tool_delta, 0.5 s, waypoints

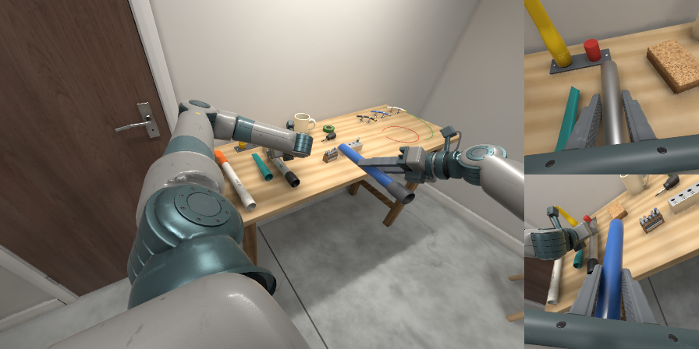R 327 407 521, -54 52 66, 77 63 14, 31. L 49 539 785, -31 61 73, 92 1 39, 34. Camera 1394, 0 65 76, 100 0 0

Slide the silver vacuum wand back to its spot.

R500499500500500500469 L466527493510496493468
